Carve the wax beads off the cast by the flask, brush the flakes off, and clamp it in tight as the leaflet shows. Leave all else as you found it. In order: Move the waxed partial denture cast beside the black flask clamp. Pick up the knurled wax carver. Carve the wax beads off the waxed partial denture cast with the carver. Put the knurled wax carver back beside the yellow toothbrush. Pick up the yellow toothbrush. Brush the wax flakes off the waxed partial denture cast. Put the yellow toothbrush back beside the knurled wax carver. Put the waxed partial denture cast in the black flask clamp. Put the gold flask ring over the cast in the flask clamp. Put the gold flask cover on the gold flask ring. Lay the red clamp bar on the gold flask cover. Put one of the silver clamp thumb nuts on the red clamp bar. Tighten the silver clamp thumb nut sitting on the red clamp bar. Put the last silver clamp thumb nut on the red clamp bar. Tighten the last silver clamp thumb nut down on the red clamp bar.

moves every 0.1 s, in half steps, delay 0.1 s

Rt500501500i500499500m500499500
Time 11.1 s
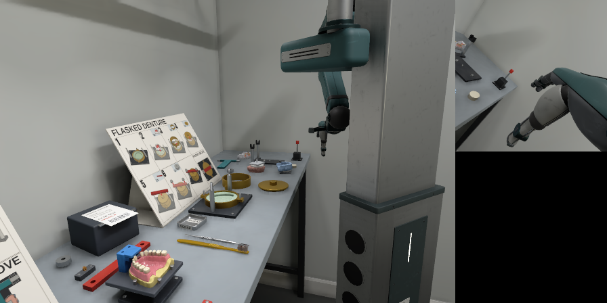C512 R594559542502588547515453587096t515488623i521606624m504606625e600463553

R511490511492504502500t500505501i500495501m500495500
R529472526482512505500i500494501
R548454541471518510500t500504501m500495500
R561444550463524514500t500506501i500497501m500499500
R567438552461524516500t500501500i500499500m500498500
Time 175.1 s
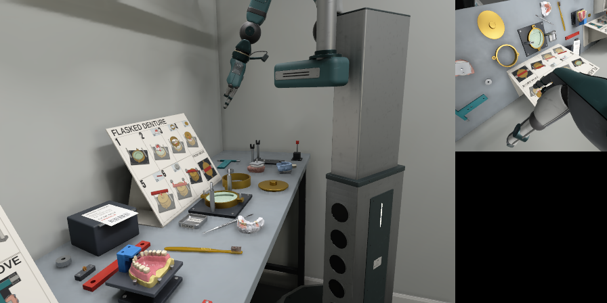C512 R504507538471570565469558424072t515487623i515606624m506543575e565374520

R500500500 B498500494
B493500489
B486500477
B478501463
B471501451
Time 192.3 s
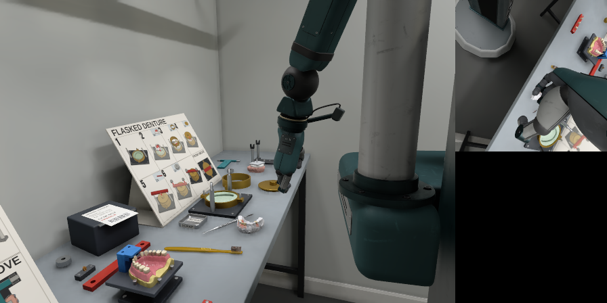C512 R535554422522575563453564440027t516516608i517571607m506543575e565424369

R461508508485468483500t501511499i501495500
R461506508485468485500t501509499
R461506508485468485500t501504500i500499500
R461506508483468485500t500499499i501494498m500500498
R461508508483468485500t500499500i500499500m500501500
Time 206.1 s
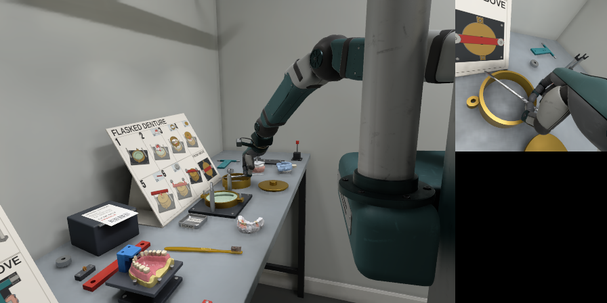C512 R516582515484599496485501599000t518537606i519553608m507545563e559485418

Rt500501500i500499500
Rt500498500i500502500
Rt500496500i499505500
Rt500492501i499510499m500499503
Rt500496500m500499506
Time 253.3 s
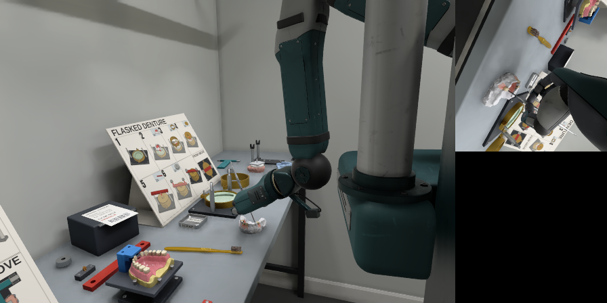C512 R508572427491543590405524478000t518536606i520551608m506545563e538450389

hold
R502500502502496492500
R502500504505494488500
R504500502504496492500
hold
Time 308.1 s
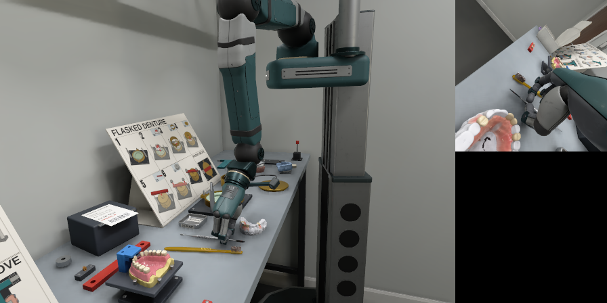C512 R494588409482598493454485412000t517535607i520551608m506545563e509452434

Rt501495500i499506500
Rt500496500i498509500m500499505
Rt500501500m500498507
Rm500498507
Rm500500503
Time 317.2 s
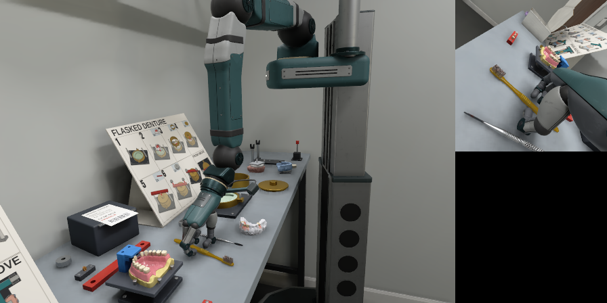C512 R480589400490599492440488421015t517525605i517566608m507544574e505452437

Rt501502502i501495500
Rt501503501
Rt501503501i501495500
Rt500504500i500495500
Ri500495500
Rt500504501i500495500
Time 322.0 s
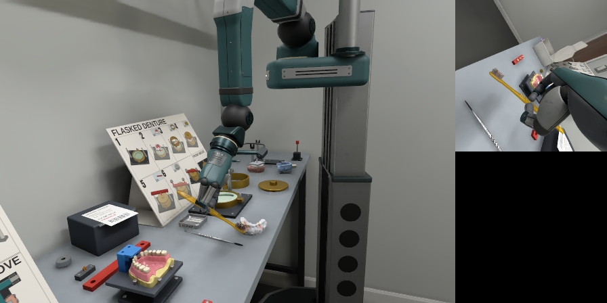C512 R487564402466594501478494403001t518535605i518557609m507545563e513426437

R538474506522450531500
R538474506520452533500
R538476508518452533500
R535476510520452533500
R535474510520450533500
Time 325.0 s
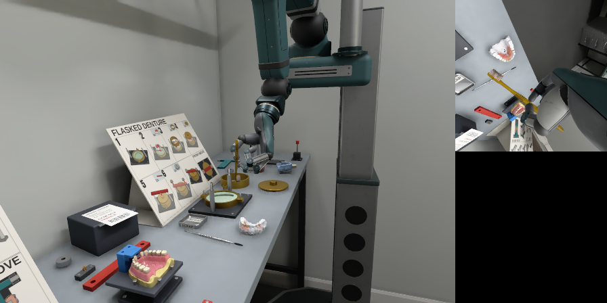C512 R501543423412542476547562437001t517534606i518557609m507545562e528412444

B474502425
B473502423
B473502420
R500500502 B472502417
B471502416
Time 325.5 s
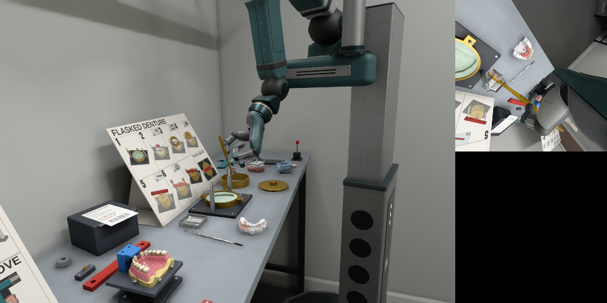C512 R495543443409542502527562426001t517534606i518557609m507545562e527412456

B471502416
B471503416
Ri503489492 B472503417
B472502421
B473502425
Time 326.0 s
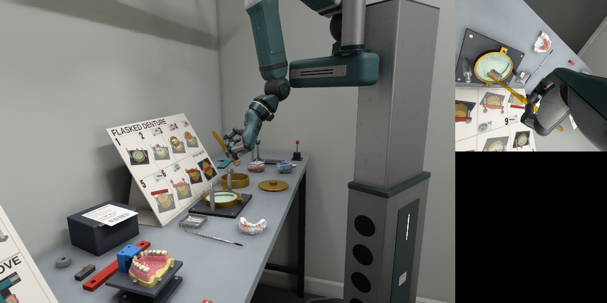C512 R496543465414542530503562422001t517534606i524555609m507545562e530412468

Ri495494495 B474502426
B476502429
Rt503504498i495493495 B478502435
B480502440
Ri499490493 B481502447
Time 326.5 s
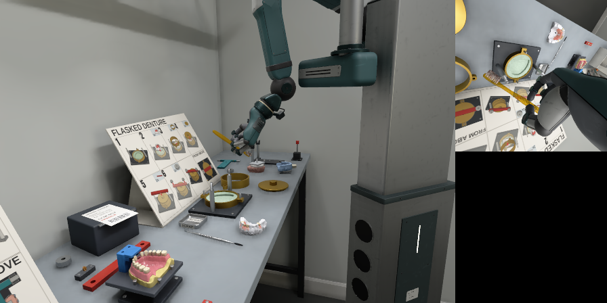C512 R502543483425542552482562424002t516534607i520556609m507545562e535412477

R500500500 B483501454
B486501461
B489501467
R500500500 B492501474
B494501481
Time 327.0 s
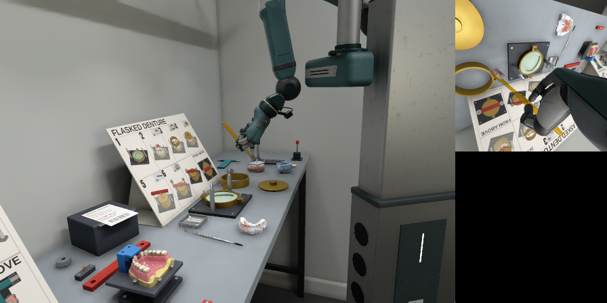C512 R508543492434542562471562427002t517533607i518556608m507545562e539412480

B497501490
B497501496
B493501499
B485501500
R500498496 B477501502
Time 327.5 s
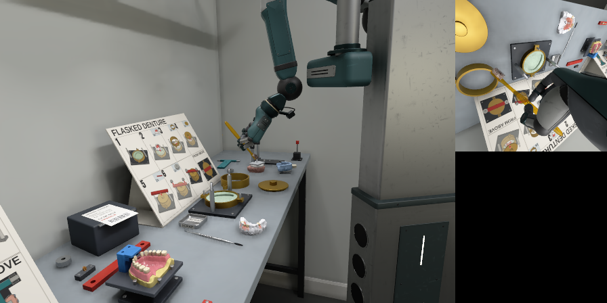C512 R509543492436542564469562428002t517533607i518556608m507545562e540412478

B468501504
B460500506
B454500506
B448500505
B442500504
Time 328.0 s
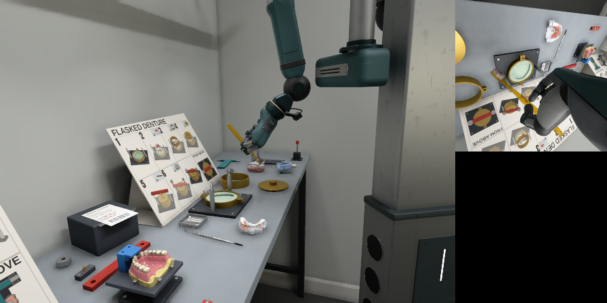C512 R511543472436542565468562428002t517533607i518556608m507545562e543412456

B437499505
B434499505
B431499503
B429499502
B428499502
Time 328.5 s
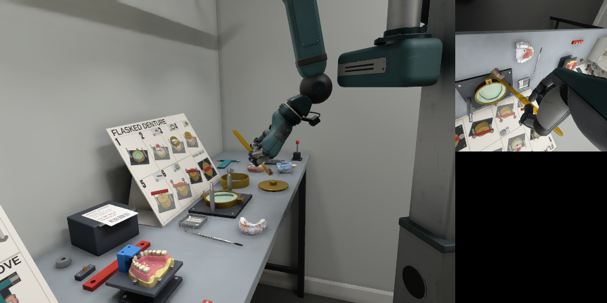C512 R515543437436542564469562428002t517533607i518556608m507545562e546412420

B428499501
B429499500
B431499499
B434499499
B437499499
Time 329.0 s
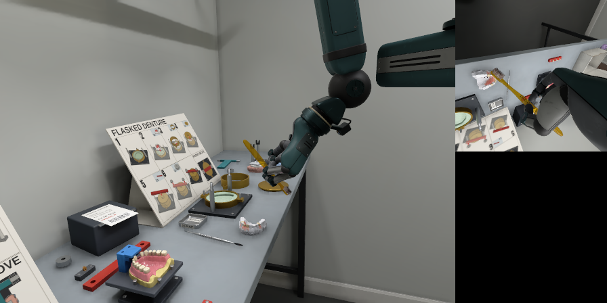C512 R519543399436542564469562428002t517533607i518556608m507545562e550412383

B442500498
B448500498
B454500499
Rt499506496i502491494 B460500500
B468500499
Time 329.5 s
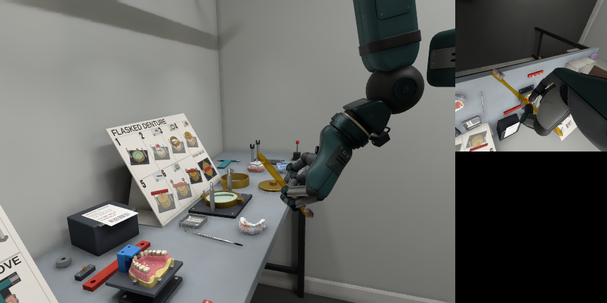C512 R522543371436542564469562428002t517533607i518556608m507545562e554412356

B476500500
B484500500
B492500500
hold
hold
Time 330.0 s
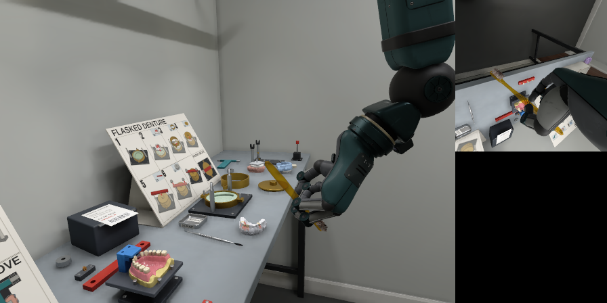C512 R523543361436542564469562428002t517533607i518556608m507545562e554412348

hold
hold
R489504525500506500500
R475512553500514498500
R466516572498518498500
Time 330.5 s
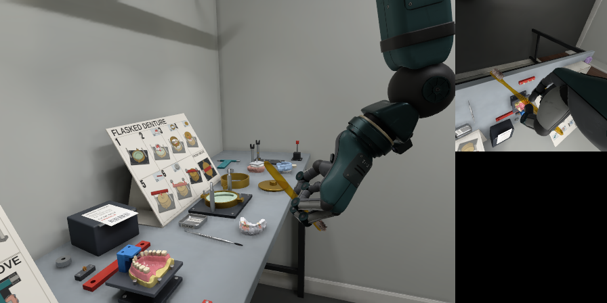C512 R522544365438542566467562429002t517533607i518556608m507545562e554413352

R463516578500518498500
R463516580500516498500
R463516580500516498500
R461516582500516498500
R461516584498516498500
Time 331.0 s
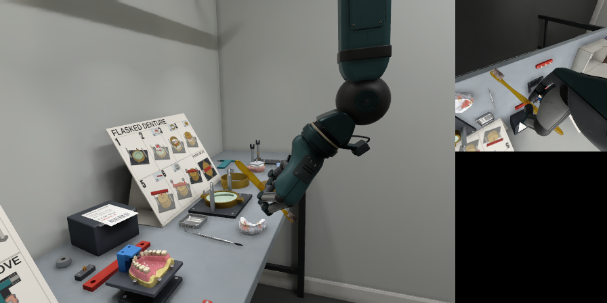C512 R512548386450543575457563435002t517533607i518556608m507545562e555417364

R463516582498516498500
R463516580500514500500
R463516580500512500500
R463516582500512498500
R463516582500512498500
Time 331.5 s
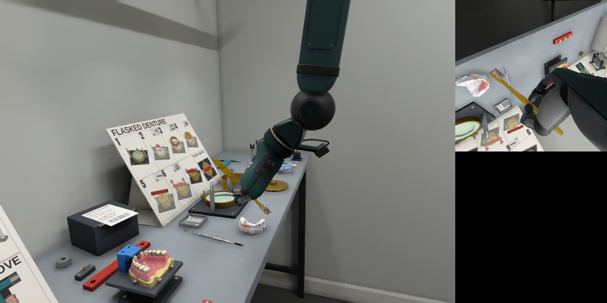C512 R502553408460545580450563440002t517533607i518556608m507545562e556425374

R463516578500510498500
R470514564500508498500
R479508549500506500500
R489504525500504500500
hold
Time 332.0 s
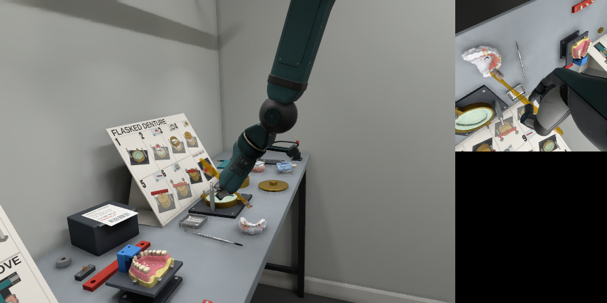C512 R494556425467545583446563444002t517533607i518556608m507545562e556432380

hold
R500498500
R502498500502500502500
R508500494509498511500
R517502485517494519500
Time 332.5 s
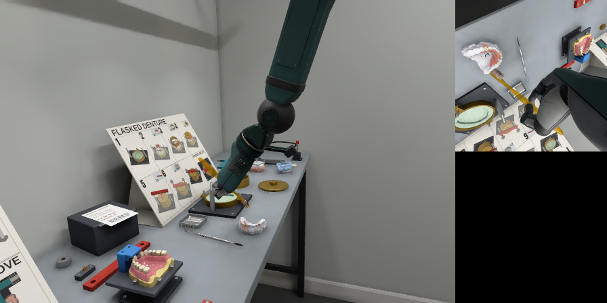C512 R495556425465542584444563445002t517533607i518556608m507545562e556432380

R527502478526490530500
R531502476534490536500
R534504474538490540500
R534506474540492540500
R534512474540492538500
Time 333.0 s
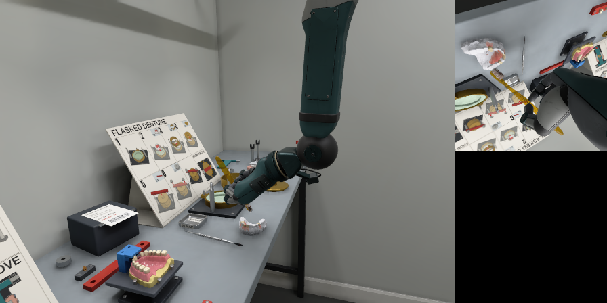C512 R502556419451503587429557458002t517533607i518556608m507545562e553446381

R531518476538494536500
R523522479530496530500
R515522485521498519500
R508514492511498511500
hold
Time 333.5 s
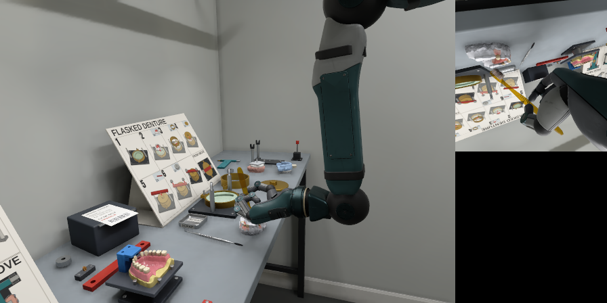C512 R507559415451473583419549468002t517534607i518557608m507545562e553467380

R500502498502500500500
hold
R500500500
R500500498
R495510490500498500500
R489520481500496500500
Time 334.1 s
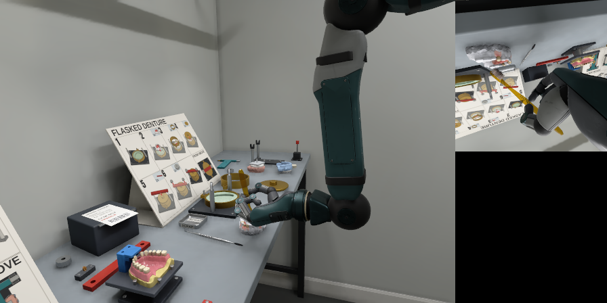C512 R507559414451472582419549468002t517534607i518557608m507545562e553468379

R489520481500496500500
R493514486500496500500
R496510492
R498510496
R498510500
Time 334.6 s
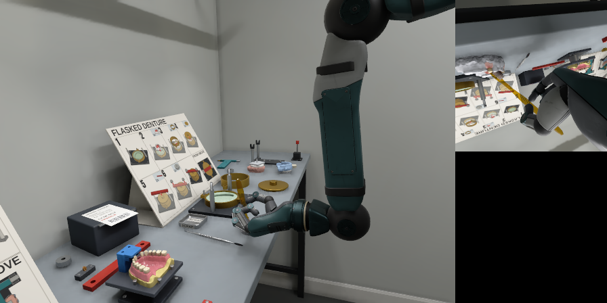C512 R505564411448472581420549466002t517534607i518557608m507545562e553473377

R500508502
R502508504
R504510506498502500500
R506508508
R508502508500502500500
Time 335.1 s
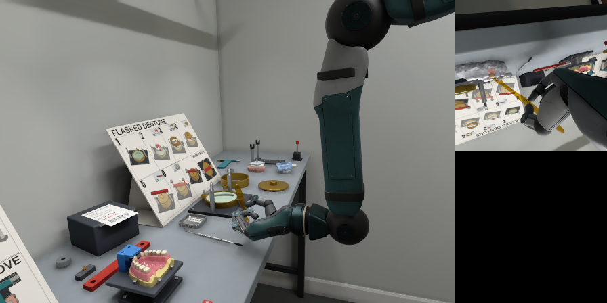C512 R505566412449472581420549466002t517534607i518557609m507545562e553475377

R508488508500502500500
R506474508500502500500
R503466510500502500500
R503468510
R504480506500502500500
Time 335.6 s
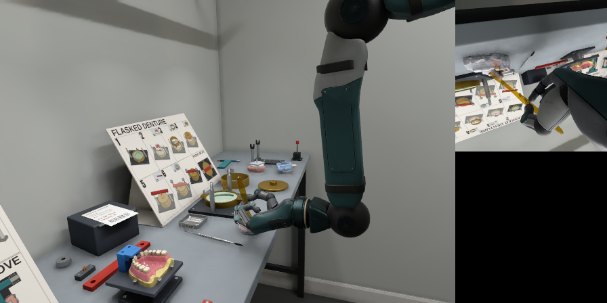C512 R506561414450472582419549467002t517534607i518557608m507545562e553468379

R502492504
hold
hold
R499512490500498500500
R497524480500496500500
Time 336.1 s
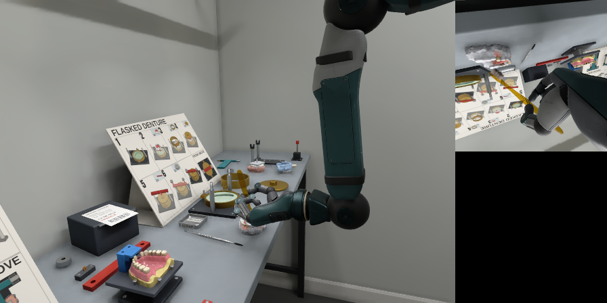C512 R507560414451472582419549468002t517534607i518557608m507545562e553468379

R501524478500496500500
R503516484
R502512492
R500510496
R498510498500500500500
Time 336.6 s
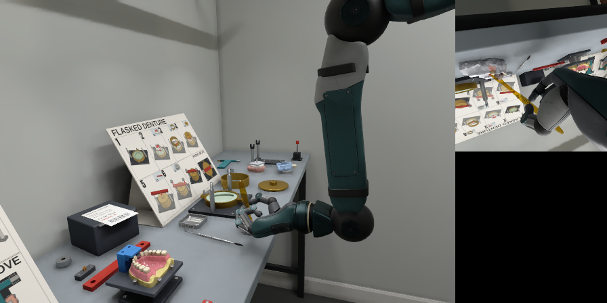C512 R507565411449472581420549466002t517534607i518557608m507545562e553473377

R498510500
R498508502
R498508506
R495506510
R497502512500502500500
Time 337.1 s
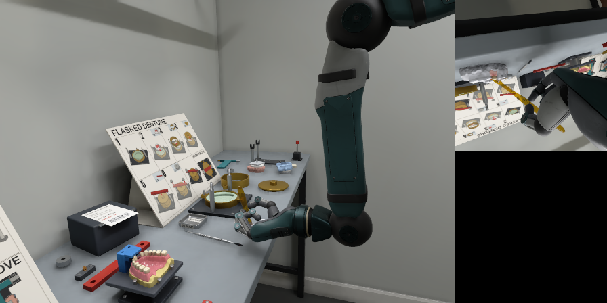C512 R506567411449472581420549466002t516534607i518557609m507545562e554475377

R499490510
R502476508
R499466510500502500500i502491495
R499468512
R500480508
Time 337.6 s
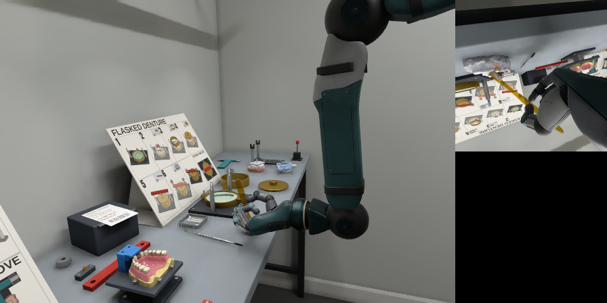C512 R505562414450472582419549467002t517534606i519557609m507545562e553469379

R502492504
hold
hold
R500510494504498498500
R501520488508498496500
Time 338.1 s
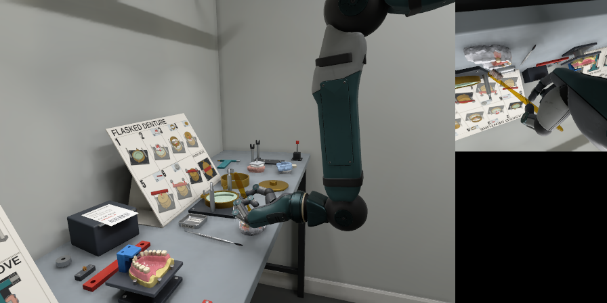C512 R506560415450472582419549468002t517534606i519557609m507545562e553469379

R501522486508498496500
R503518488506498496500
R504514492
R506512496
R506510498
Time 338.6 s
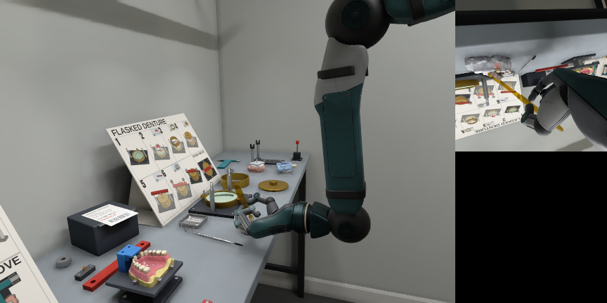C512 R506565412448469580421553469002t517534606i519557609m507545562e554474378

R502510500
R498510500
R498510502
R496508506
R496506508
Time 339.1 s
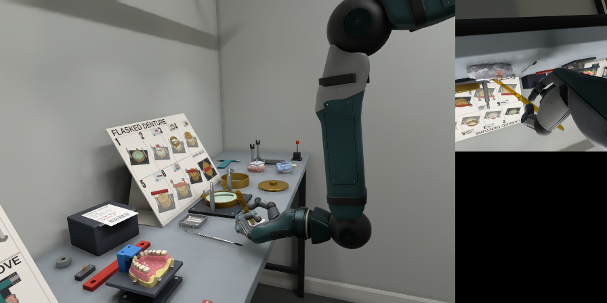C512 R506568412448469580421553469002t516534606i519557609m507545562e554477378

R497504510500502500500
R500500508
R500486504
R500474502
R496466498t501504498i501490493
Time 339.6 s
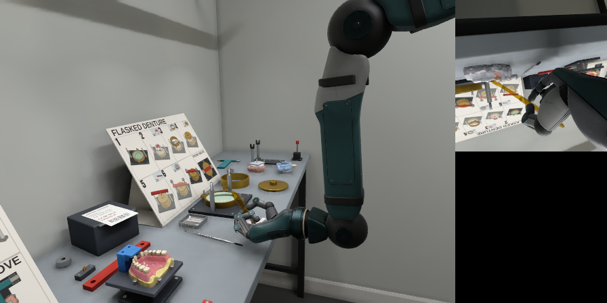C512 R506567414449469580421553470001t516535605i519557609m507545562e554475379

R492466496500498500500
R494478496
hold
hold
R500500500
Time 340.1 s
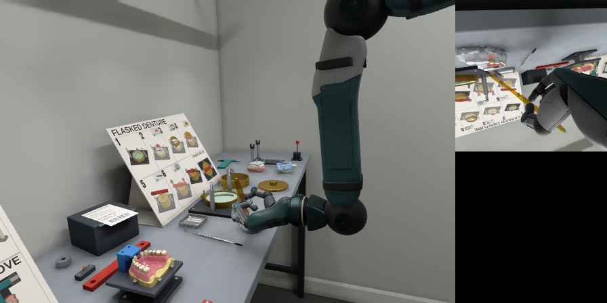C512 R505561413448469580421553469001t517535605i518557609m507545562e553470378

R502502500500500502500
R510508503500502508500
R520516507499504516500
R522518507499504518500
R518516505499502514500
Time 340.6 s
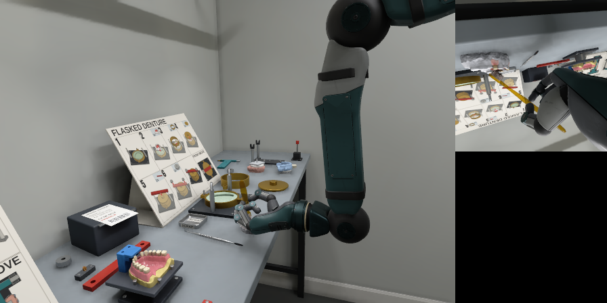C512 R508564414453465581416546471001t517535605i518557609m507545562e555477379

R512514505500502508500
R506512504
R502512504
R500510502t500503499
R502508500
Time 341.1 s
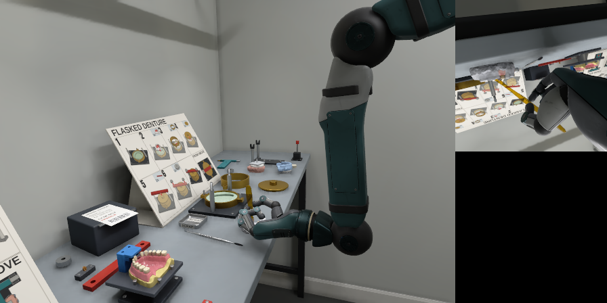C512 R509567415455463581414542471001t517535605i518557609m507545562e557482379

R504506500
R504506504
R504506508500502500500
R503504512
R501500514500502500500
